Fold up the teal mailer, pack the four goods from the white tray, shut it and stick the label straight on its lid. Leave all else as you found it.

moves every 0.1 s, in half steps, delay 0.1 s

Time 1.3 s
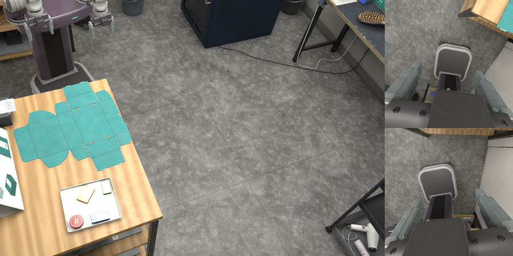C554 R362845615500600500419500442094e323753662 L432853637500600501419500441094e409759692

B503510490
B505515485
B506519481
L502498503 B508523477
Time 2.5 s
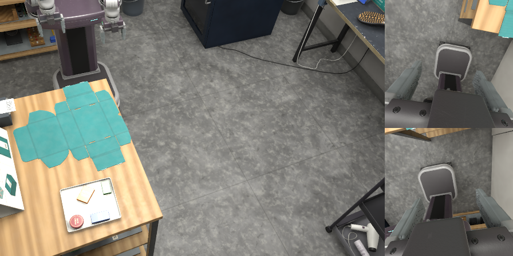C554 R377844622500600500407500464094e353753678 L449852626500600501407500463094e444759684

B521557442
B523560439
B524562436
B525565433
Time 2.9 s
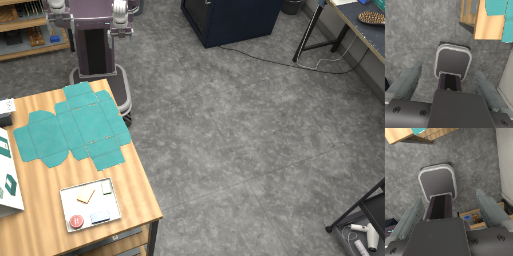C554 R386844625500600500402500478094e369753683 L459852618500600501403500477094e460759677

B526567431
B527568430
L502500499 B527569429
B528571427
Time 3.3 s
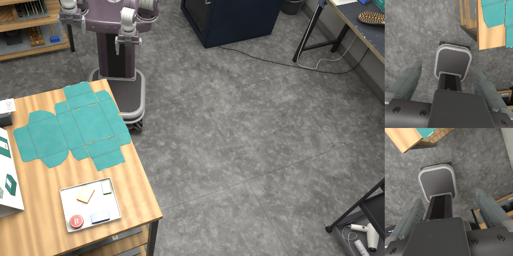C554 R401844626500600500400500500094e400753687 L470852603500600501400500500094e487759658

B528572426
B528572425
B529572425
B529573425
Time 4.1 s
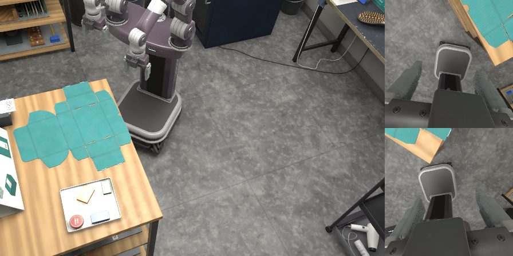C554 R427844619500600500408500540094e447753677 L481852571500600501408500540094e517759618

B527568430
B526567432
B525565433
B524562435
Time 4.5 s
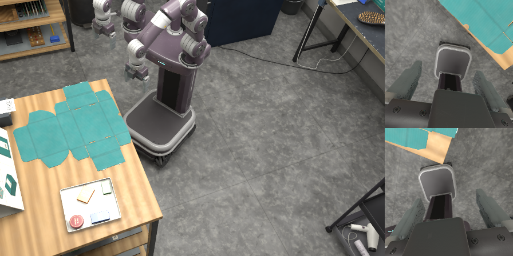C554 R438844612500600500419500558094e470753664 L482852554501600501418500558094e526759592

B523560438
B522558442
B520555444
B519551447
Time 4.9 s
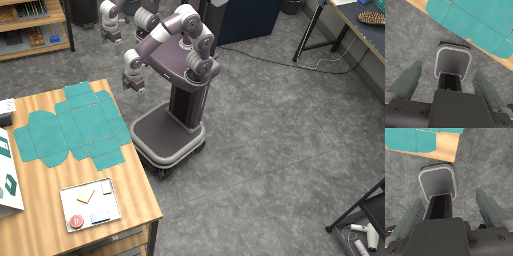C554 R448844603500600500432500573094e491753646 L478852537501600500432500573094e530759563

B518547451
B516544455
B514541459
B513537463
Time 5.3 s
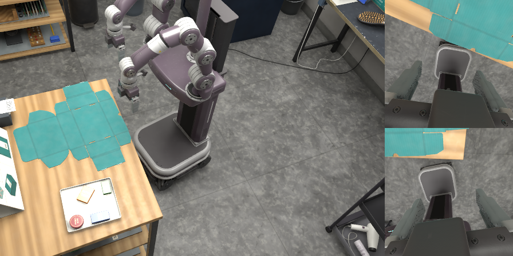C554 R453845596500600500442500581094e499753635 L475853527501600500441500581094e529759549

B512532467
B510528471
B508524476
B507519481
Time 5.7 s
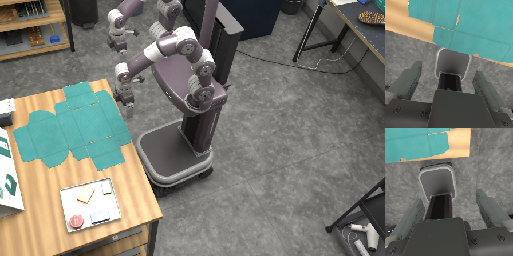C554 R456845590500600500451500587094e507753623 L470853519501600500450500587094e527759534

B505515485
B503510489
B502506494
hold
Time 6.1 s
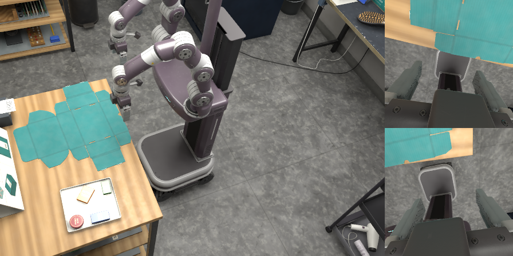C554 R457845588500600500454500589094e509753620 L469853516501600500454500589094e526759530

hold
hold
hold
hold
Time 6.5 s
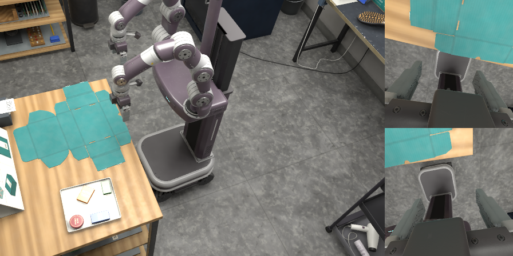C554 R457845588500600500455500589094e509753619 L469852516501600500454500589094e526759530

R460522484498500504484 L481518476498500504484
R420546472497500507468 L462536453495500508468
R397560464496500509500 L450548441496500509500
R395558461495500510485 L449548439496500509483
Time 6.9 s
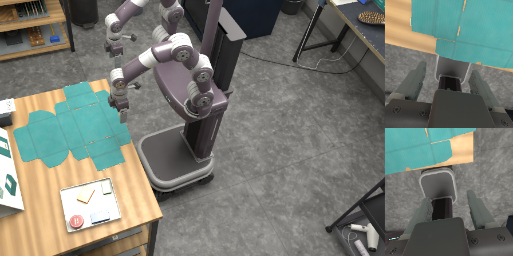C554 R447851584498600499454500589062e496755612 L464857510498600499454500589062e520763526

R398558463495500510500 L452546440495500510500
R401556464495498510484 L455544441495500510484
R399556465496498512500 L456544443495500510500
R397558464494500513484 L453544442494500509484
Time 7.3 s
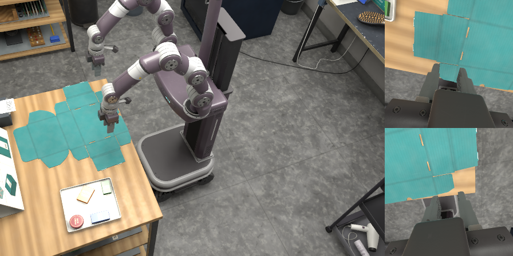C554 R428862577493600496454500589031e481761605 L454866499492600497454499589031e512768521

R398558463493500511500 L453546442492500510500
R399558465495500510485 L451546443493500511485
R402560466 L452550445
R409568466 L452558447499500503500
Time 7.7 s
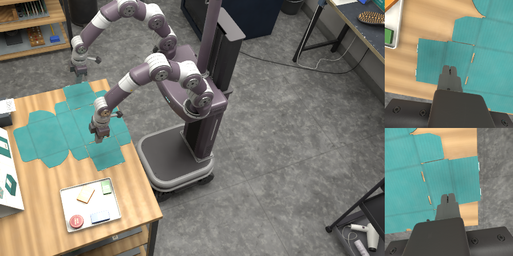C554 R406874570487599493454500589000e464773598 L444876488486599493454500589000e503777514

R421578466502500496500 L449572454502500496500
R433582470504498491500 L452578463505500490500
R461556482503498493500 L470554478504500491500
R487520494502500499500
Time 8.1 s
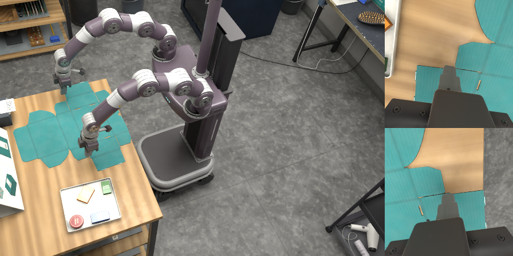C554 R388892563491599495453501589000e447797591 L433892477491599496454500589000e490797506

R503496501
hold
hold
hold
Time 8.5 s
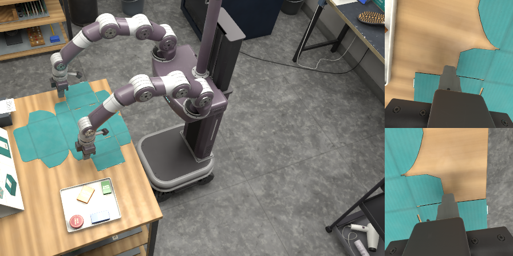C554 R388893563491599495454500589000e447797590 L433893477491599495454500589000e490797506

R499500498 L497500499
R500498500
hold
hold
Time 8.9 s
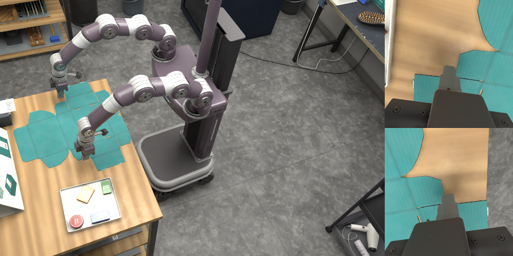C554 R388893562491599495454500589000e446797590 L432893477491599495454500589000e490797505

hold
R500500500 L501500502
R500504500501500497500 L499504503501500497500
R498506501503500493500 L498508504502500496500
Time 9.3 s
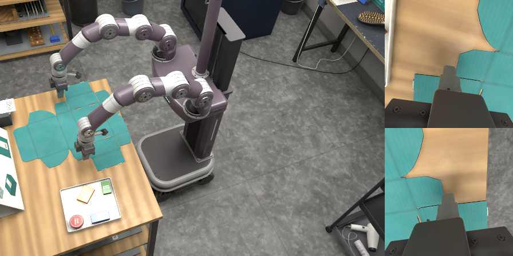C554 R387893562491599495454500589000e446798590 L432893477491599495454500589000e490798505

R497508499 L496508505502500496500
R500510500 L499508503
R503510501 L502510503
R503510501 L503510501
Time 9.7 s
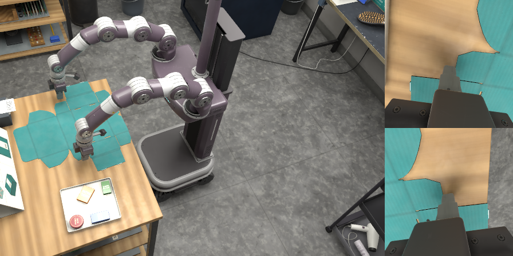C554 R387896562494600497454500589000e445801590 L431896478493600496454500589000e488800505

R500510500 L503510501
R500510500 L502510499
R501510502 L503512501
R503508501 L501510502
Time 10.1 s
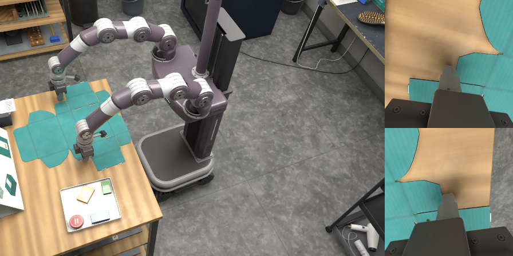C554 R387899562494600497454500589000e444803589 L431899478493600497454500589000e488802505

R503508501 L501510502
R503510501 L501510502
R501512502 L503510501
R501510502 L503510501
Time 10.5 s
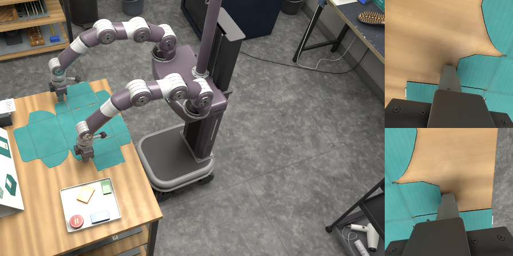C554 R387900562494600497454500589000e444804589 L431901478493600496454500589000e487804505

R501498502 L503498501
hold
hold
R503498501
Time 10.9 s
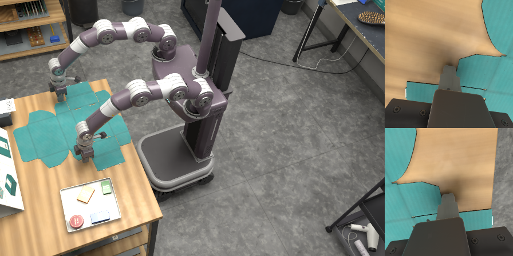C554 R387900562494600497454500589000e444804589 L431901478493600497454500589000e487804505

hold
hold
R503500501 L503500501
R503502501 L503502501
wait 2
R507502496 L506502494502500499500
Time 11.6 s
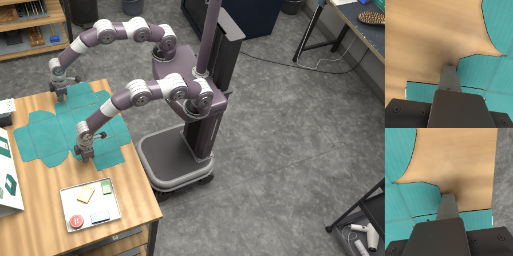C554 R387900562493600497454500589000e444804589 L431901478493600496454500589000e487804505

R512502488 L512502488
R516502483 L515502482
R515502479 L514502480
R514502477 L506502491
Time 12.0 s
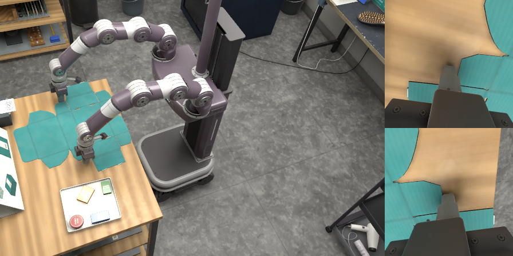C554 R388900561493600497454500589000e444804588 L432901476494600497454499589000e488804504

R513502478 L499502505
R510502485 L496502509
R506500491 L498500508
R506496494499500498500 L497496507
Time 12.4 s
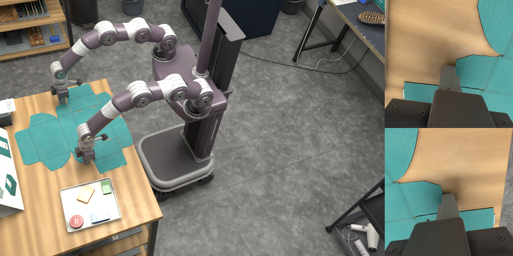C554 R390900558493600498454499589000e445804586 L433901475494600497454500589000e488804503

R508490493 L497490507
R506482491 L498482508
R506478491 L497478511
R508474490 L496474512
